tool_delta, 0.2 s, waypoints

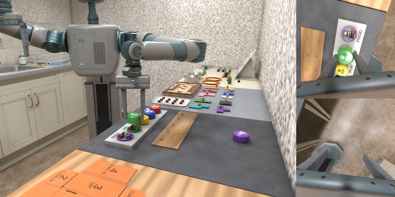R -601 72 975, 0 100 0, -100 0 0, 128. L -58 309 830, 0 100 0, -100 0 5, 56. Base. Camera 387, 0 27 96, 100 0 0

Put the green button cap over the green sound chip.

R500500500500500500500 L500498513500500501490 B500500500
